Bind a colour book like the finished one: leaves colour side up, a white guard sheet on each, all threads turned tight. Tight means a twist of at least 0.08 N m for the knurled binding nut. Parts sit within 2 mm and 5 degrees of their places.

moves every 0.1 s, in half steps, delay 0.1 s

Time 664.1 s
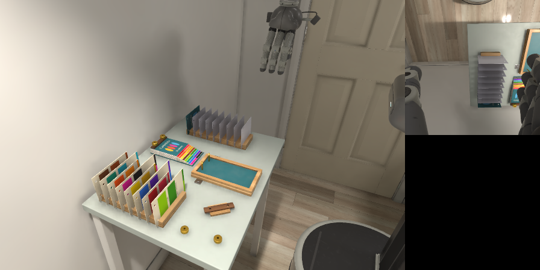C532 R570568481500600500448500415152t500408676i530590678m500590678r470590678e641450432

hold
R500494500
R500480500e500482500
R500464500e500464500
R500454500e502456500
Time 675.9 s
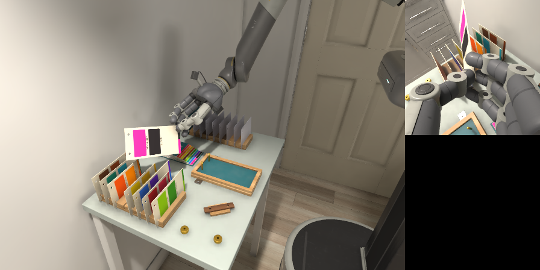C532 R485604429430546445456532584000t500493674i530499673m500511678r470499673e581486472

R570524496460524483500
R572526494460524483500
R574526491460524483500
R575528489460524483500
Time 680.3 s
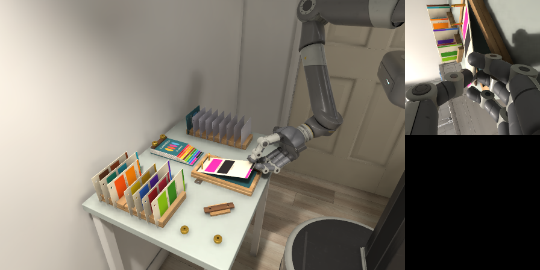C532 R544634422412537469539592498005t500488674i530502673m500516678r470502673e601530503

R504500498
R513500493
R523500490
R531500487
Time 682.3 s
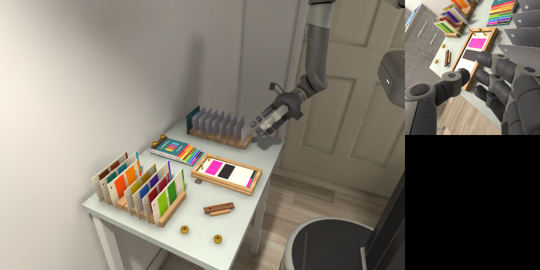C532 R554619456426546451486561578007t500484675i530514678m500515678r470514678e609489500

R503476556539472515500
R503476554539472513500
R502478550537472513500
R500482548537470513500
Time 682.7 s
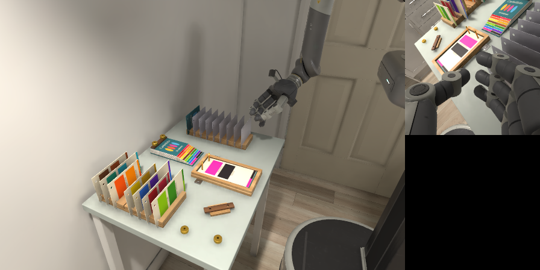C532 R555614467431553450463533587007t500484675i530514678m500515678r470514678e612479496

R498486548537470513500
R494488547535468513500
R492494543535466511500
R490502541535466511500
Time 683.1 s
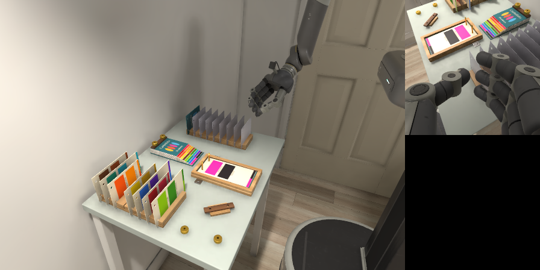C532 R554612478438561450440505580007t500484675i530514678m500515678r470514678e613474493

R485510535531468511500
R484522527527470508500
R486530519520476504500
R491534511514486503500
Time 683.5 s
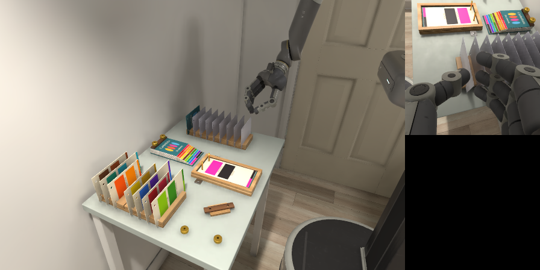C532 R552617484446568450424486563007t500484675i530514678m500515678r470514678e610477493

R495526507508494501500
R498512502
R500502500500500500500
hold
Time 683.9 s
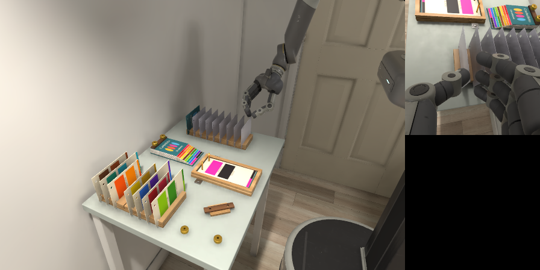C532 R551620485447569450422483560007t500484675i530514678m500515678r470514678e609479494

hold
R500508500
R500518498
R502520498
R504518498
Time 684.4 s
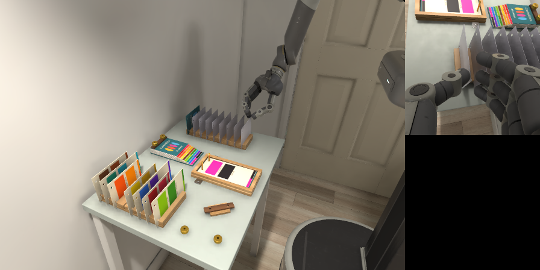C532 R551622485447569450422483560007t500484675i530514678m500515678r470514678e609481495

R506514497
R508512497
R506506497
hold
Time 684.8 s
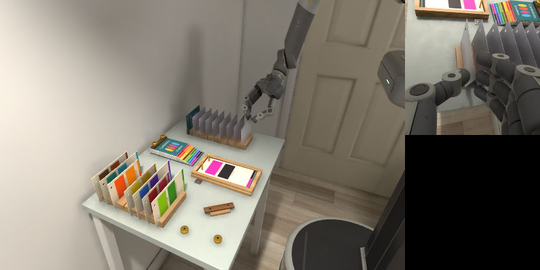C532 R552625484447569450422483560007t500484675i530514678m500515678r470514678e609484496

hold
Rt500504501i500494500m500495500r500495500
hold
Ri500494500m500495500r500494500
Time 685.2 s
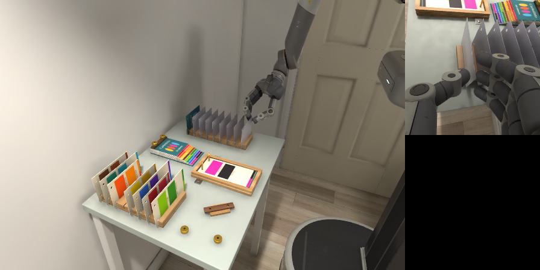C532 R552626484447569450422483560004t500485676i530512679m500513678r470512678e609484497

Rt500503500i500499500m500498500r500499500
Rt500509496i500495498m500495498r500495498
Rt500516492i500491496m500491496r500492496
R500498500t500521489i500488495m500488495r500489495
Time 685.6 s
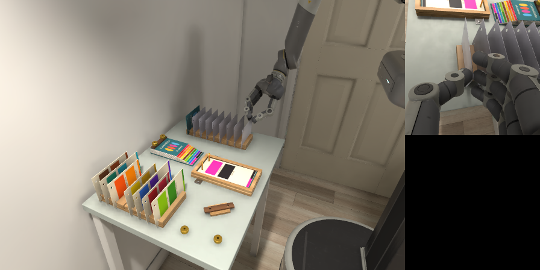C532 R552626484447569450422483560000t500490676i530507678m500510678r470507677e609484497

R500492500t500518490i500492496m500487494
R502482500t500516492i500495498m500484493
R502472498t500514493m500483493
R500458500m500482493
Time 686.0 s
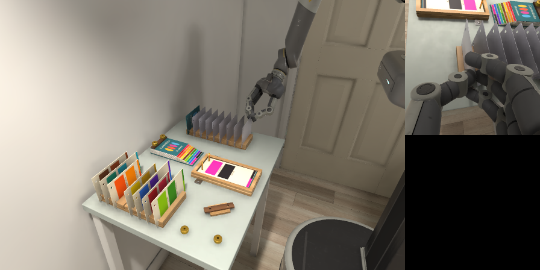C532 R553623484447569451422483560000t500494674i530497673m500512678r470498673e610480495

R498446500r500499500
R497452492496504498500
R494476476488514497500
R490500461477524494500
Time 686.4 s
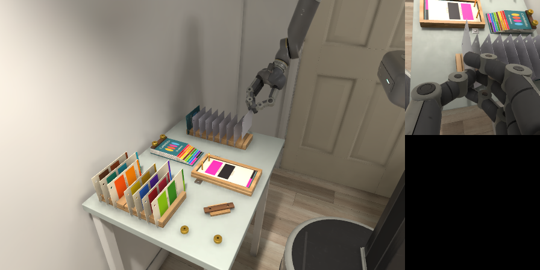C532 R552613483446568451424485563000t500494674i530496673m500512679r470497673e611473491

R488512451469530489500
R485518445463534487500
R485520445461534487500m500481492
R487520447461534487500
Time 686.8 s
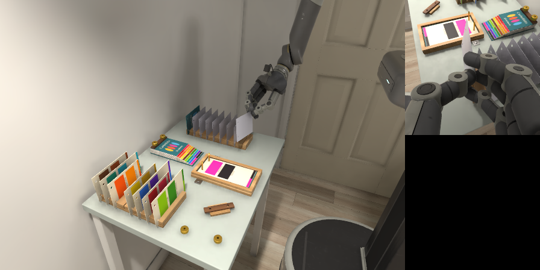C532 R549616472439560448441509580000t500494674i530496673m500512679r470497673e609479493

R487520449463532487500
R489520449461532487500
R488520451461532487500
R488518455461532485500
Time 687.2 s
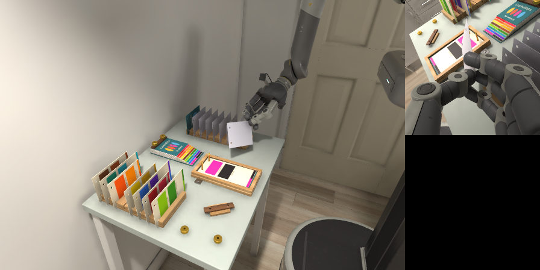C532 R546620460432551448464539585000t500494674i530496673m500512679r470497673e606488497

R490516453461530485500
R490516453459530488500
R490514455459530488500
R488512457459530486500t500513494m500480491
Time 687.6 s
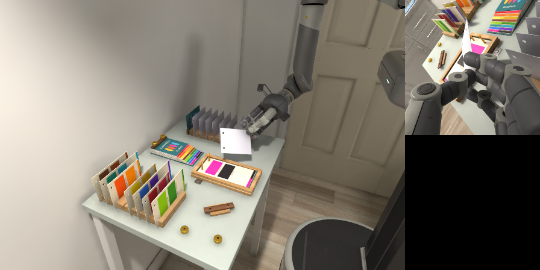C532 R543624450425543450489567573000t500494674i530496673m500512679r470497673e604498500

R488512457461530485500
R488512455461530485500
R488508455459530486500
R486506457459530486500
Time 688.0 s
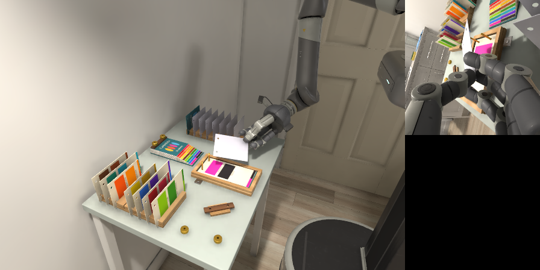C532 R540626440418537456512587549000t500494674i530496673m500512679r470497673e602508501

R486508457461530485500
R488506459463528487500
R489506465467526487500
R492508473473522490500
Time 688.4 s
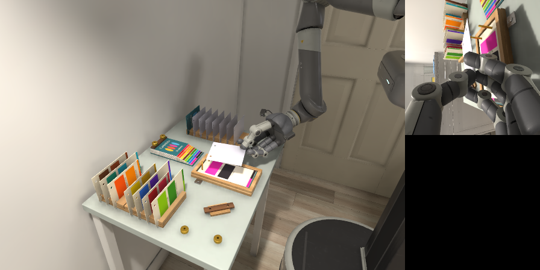C532 R537627432413533463528594520000t500494674i530496673m500512679r470497673e600515501

R492512479481516494500i500499500m500479491r500499500
R497510488490508495500
R499504494
hold
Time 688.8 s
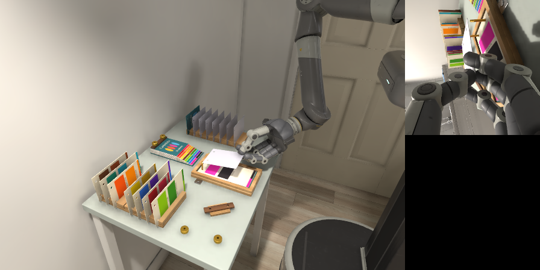C532 R536629428411534469535594501000t500494674i530495673m500512679r470497673e598522501

hold
hold
R491500507500502500500m500478490
R483502512
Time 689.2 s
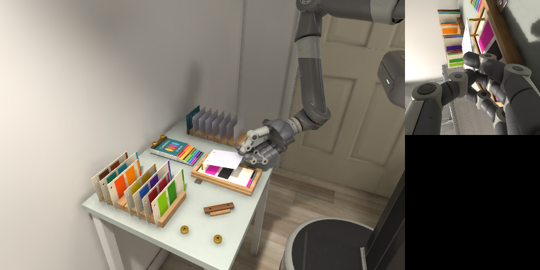C532 R535630428411534469535594501000t500494674i530495673m500512679r470496673e598522501

R481504510502502500500
R485508507
R490510505
R496512502
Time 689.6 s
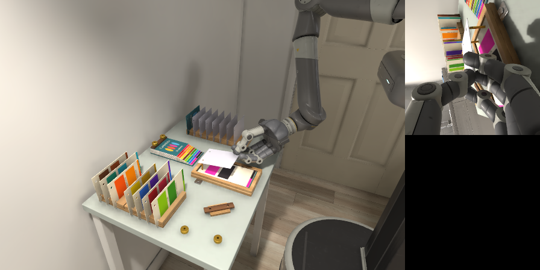C532 R532631430411534470535594502000t500494674i530495673m500512679r470496673e597522500

R500512502
R500510500
R498508500497500494500
R498508500495500486500
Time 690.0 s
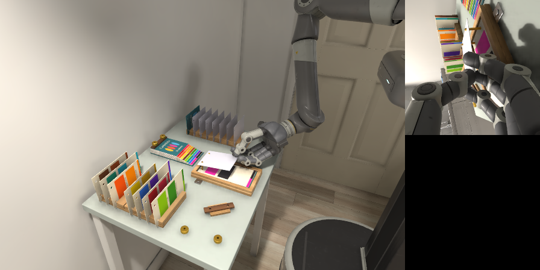C532 R531633430411535470537593501000t500494674i530495673m500512679r470496673e596523499

R496506500494500482500
R494504501495500484500
R496504500495500488500
R496502500497500492500
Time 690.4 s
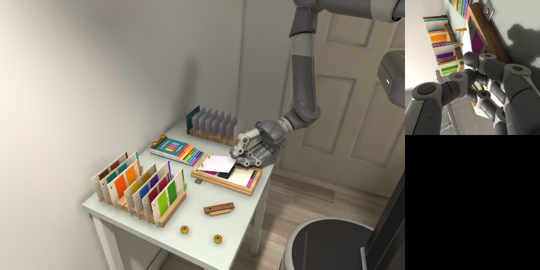C532 R530635430415543468546589497000t500494674i530495673m500512679r470496673e593518497

R498500500t500512494m500477489
hold
hold
R500500500
Rt500509496m500482492
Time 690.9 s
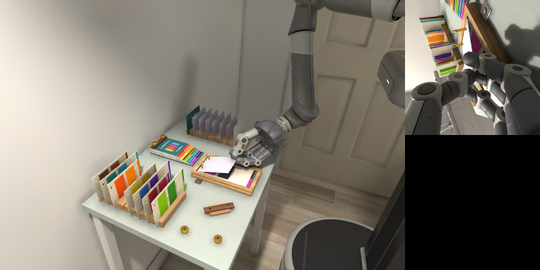C532 R530635430416544468548588496000t500494674i530495673m500512678r470496673e592516496

Rt500503499m500494498
Rt500499500i500501500m500501500r500501500
Rt500498500i500503500m500502500r500502500
Rt500497499i500504500m500503499r500504500
Rt500496499i500505500m500503499r500505500
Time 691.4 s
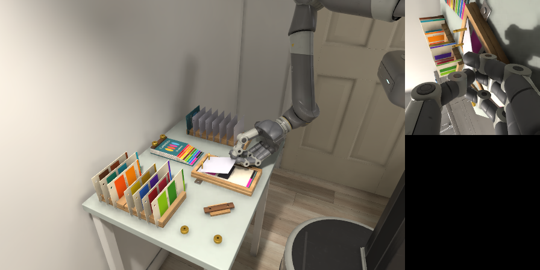C532 R530635430416544468548588496000t500492675i530496673m500514679r470497673e592516496

Rt500493501i500512503m500504500r500511503
Ri500513504m500503500r500512504
Ri500511504r500511504
Ri500507502
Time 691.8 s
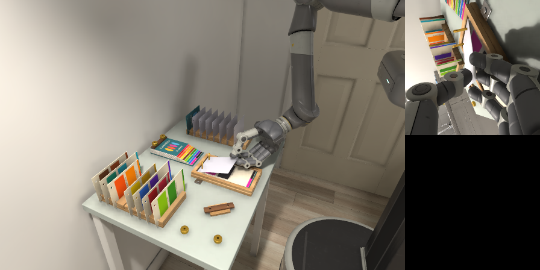C532 R530635430416544468548588496006t500486675i530508676m500516678r470508676e592516496

Rt500498500i500504501r500504501
R510500495r500502501
R517500490m500503501
R527500488
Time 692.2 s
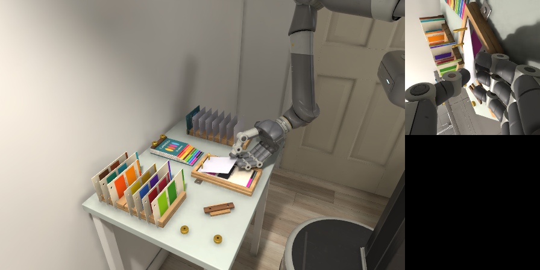C532 R531635430416545468548588497008t500484676i530513677m500516678r470513678e593516496

R533498485
R529492489m500503501
R519484492500498500500m500503500
R500478496506490503500m500498500e504476500
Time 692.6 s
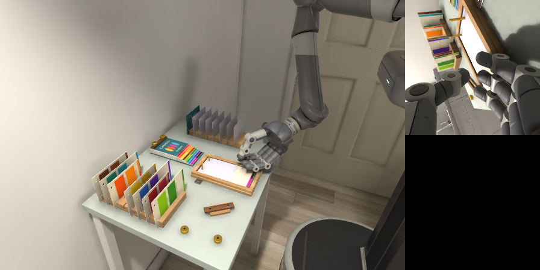C532 R538634427416545468548588497011t500484675i530513678m500518679r470514678e594516497

R478478496517482509500m500496500e491464489
R457482496525474512500e478462474
R449486494529468515500
R447486495532466517500
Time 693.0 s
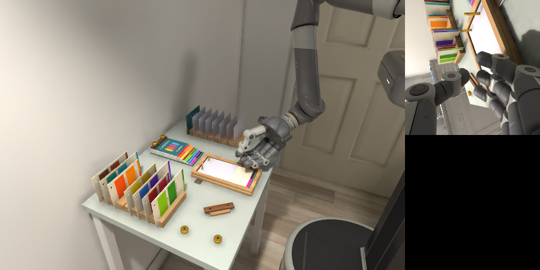C532 R532629426419544461541590517008t500484675i530513678m500515679r470514678e590508493

R449486494534468517500
R449488494536468517500
R449490492534468517500
R451488492534468517500
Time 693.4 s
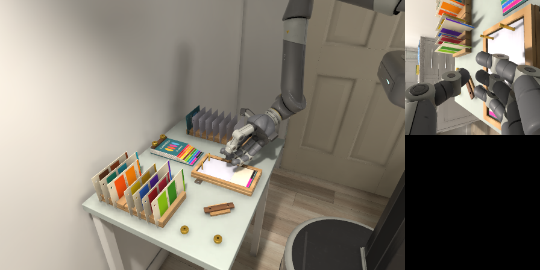C532 R522627424423544454523587544008t500484675i530513678m500515679r470514678e586503487

R453486490534468517500
R453486490536468517500
R453488490536468519500
R455488490534470519500
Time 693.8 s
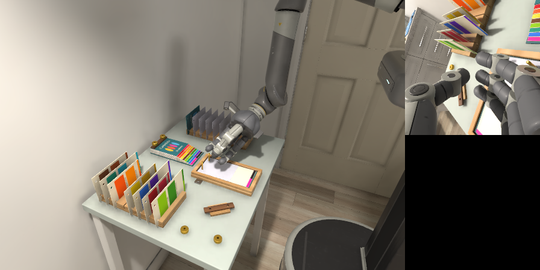C532 R511624422430548447498573569008t500484675i530513678m500515679r470514678e580497478

R455486490534470517500e487478469
R453486490536470517500
R453486490536470519500
R453488488534468519500
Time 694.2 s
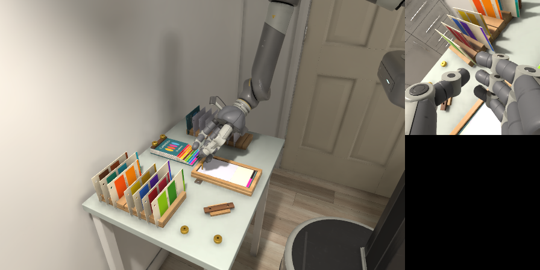C532 R501622420436553445471550581008t500484675i530513678m500515679r470514678e577492471

R453488488536468517500
R453490488536470517500
R451490486536470519500
R449492488536470519500
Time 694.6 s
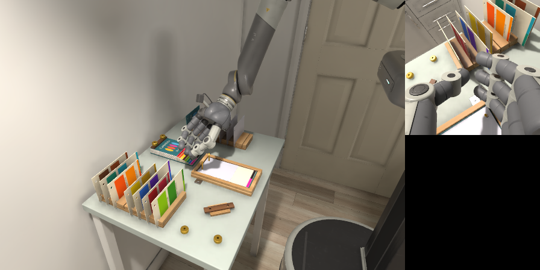C532 R489619417442560445443518580008t500484675i530513678m500515679r470514678e572489460

R449492488534470517500
R453496490531474515500
R457500490527478514500
R469508493521484508500
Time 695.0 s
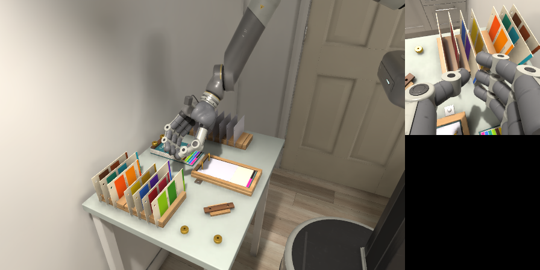C532 R479618415445565448427494568008t500484675i530513678m500515679r470514678e570489453

R480512498514490505500
R488506499506494503500
hold
hold
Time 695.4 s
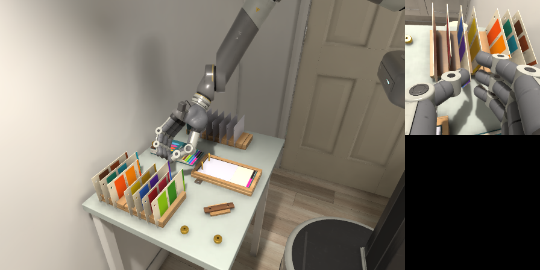C532 R474620414447569450421483560008t500484675i530513678m500515679r470514678e567491449

hold
R502510498
R502520500
R502522500
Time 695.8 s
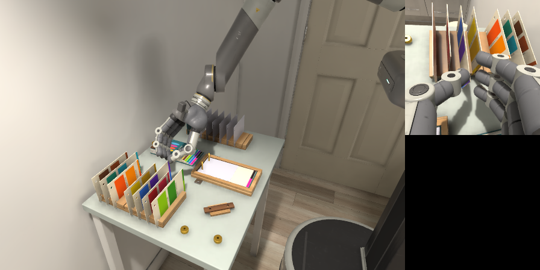C532 R474621414447569450422483560008t500484675i530513678m500515679r470514678e567493450

R502518500
R506514497
R508512497
R506506497
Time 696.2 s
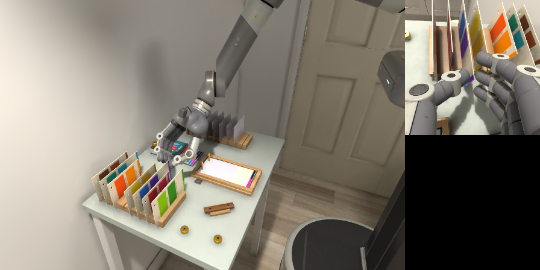C532 R475625413447569450422483560008t500484675i530513678m500515679r470514678e566496451

hold
hold
hold
hold
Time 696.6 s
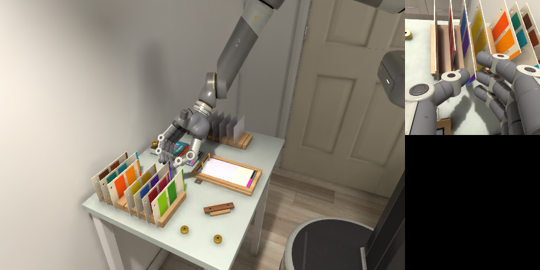C532 R475626413447569450422483560008t500484675i530513678m500515679r470514678e566496451

Rt500504501i500496501m500494500r500495500
hold
Rt500504500i500496500m500494499r500495500
Rt500506500i500495500m500495500r500496500
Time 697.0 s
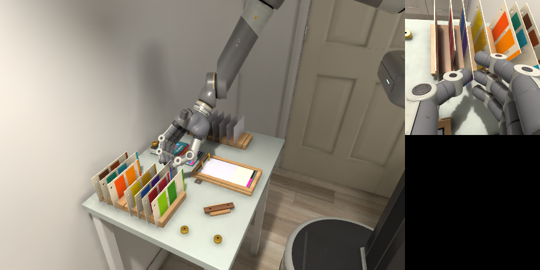C532 R475626413447569450422483560000t500487676i530510678m500510679r470510678e566496451

Rt500508496i500496498m500495498r500496498
Rt500515493i500492497m500491496r500493497
R500496500t500520489i500490495m500487493r500491495
R500492500t500518490
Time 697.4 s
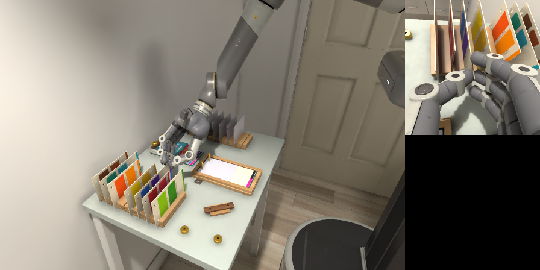C532 R475626413447569450422483560000t500491675i530502676m500511679r470503675e566495451

R500482500t500517491m500484493r500494497
R502472500t500515492m500482493r500497499
R500458500
R500446500
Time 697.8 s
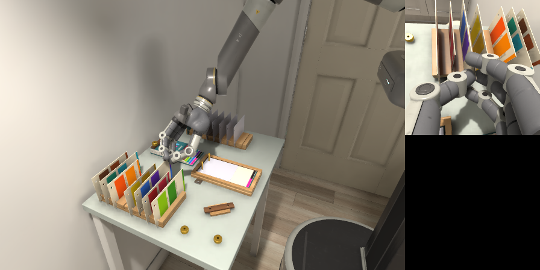C532 R475619413447569450422483560000t500493674i530498673m500511679r470497673e568490450

R505448508496504500500
R514460521486510499500
R525476534476518496500
R534484539467526495500
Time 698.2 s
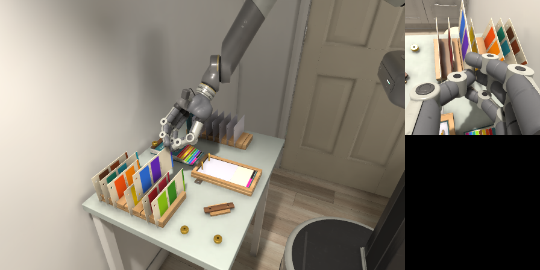C532 R478611416444565449425488565000t500493674i530498673m500511679r470497673e571484452

R542490538463528493500
R547496534461530491500
R551502528461530491500
R552506523461528489500
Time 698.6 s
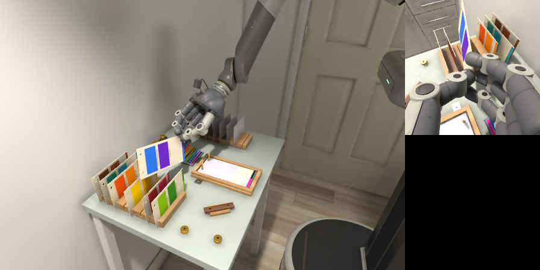C532 R488609425435553446445515582000t500493674i530498673m500511679r470497673e578484466

R552510519461528487500
R554512515463528487500
R557516509463526487500t500514493m500481492
R559516507463526485500
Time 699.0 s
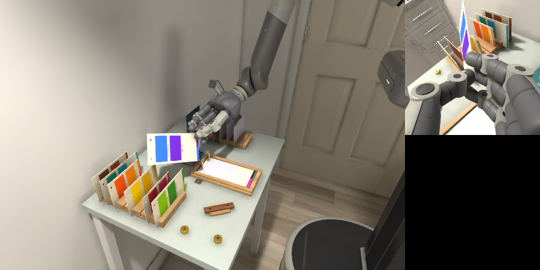C532 R500611428428544447466544583000t500493674i530498673m500511679r470497673e583488476

R558518503463526485500
R558520499463526485500
R560520495463526485500
R562520495462526483500
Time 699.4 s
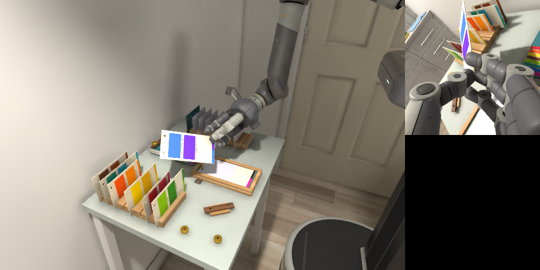C532 R513615428422538451489569571000t500493674i530498673m500511679r470497673e587495485

R564520492462526483500
R561520489463526485500
R563522486463526485500
R563520486462526483500e530558540
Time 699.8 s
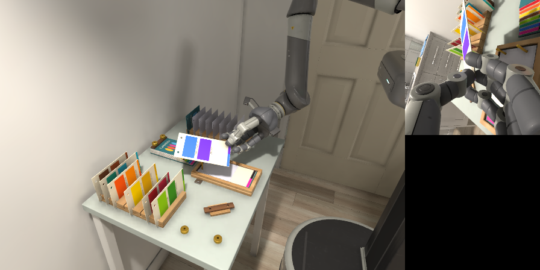C532 R527620426417534457511587548000t500493674i530498673m500511679r470497673e592504493

R563520486463526485500
R563518484463524485500
R559518485465524485500
R553516485469522487500t500514493m500480491
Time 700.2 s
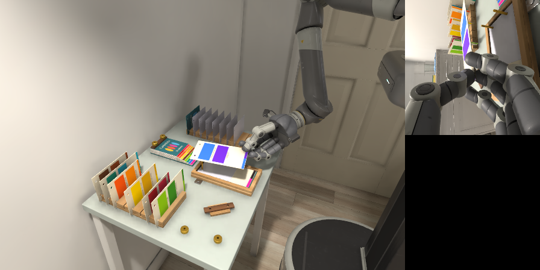C532 R539623424413533463527594522000t500493674i530498673m500511679r470497673e597514499

R543516488475518490500
R530518493483512493500
R516514497492506497500
R506506497
